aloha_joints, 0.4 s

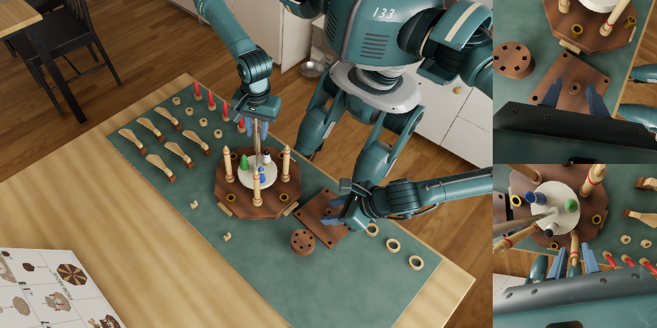R joints 107 22 -107 101 -77 76 -130, 426 -46 131, 1 0 -100, 43 -90 0, 28. L joints 86 70 -108 111 110 -40 -48, 428 211 41, 17 -59 -79, -96 -29 1, 46. Torso joints 400. Base. Camera 864 421 833, -39 -46 -79, -72 69 -5
[1.500, 1.216, -1.889, 1.940, 1.913, -0.694, -0.831, 0.42, 1.863, 0.379, -1.874, 1.770, -1.341, 1.330, -2.265, 0.25, 0.400, 0.000, 0.000, 0.000]

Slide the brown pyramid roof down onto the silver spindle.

[1.487, 1.213, -1.892, 1.933, 1.910, -0.682, -0.838, 0.42, 1.863, 0.379, -1.874, 1.770, -1.341, 1.329, -2.265, 0.25, 0.400, 0.000, 0.000, 0.000]
